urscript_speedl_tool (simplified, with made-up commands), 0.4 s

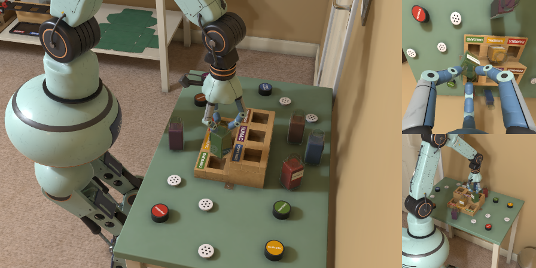R 49 761 884, 0 100 0, 65 0 76, 31, tips 0 -23 146, 19 11 146, -22 13 146. Base. Camera 954, 0 67 74, 100 0 0

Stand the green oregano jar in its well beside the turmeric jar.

speedl(in_tool([0.035, 0.032, 0.081, 0.02, -0.01, -1.16]), a=5)
rq_move(227)
set_thumb([0.000, 0.000, 0.000])
set_index([0.000, 0.000, 0.000])
set_middle([0.000, 0.000, 0.000])
set_base([0.000, 0.000, 0.000])
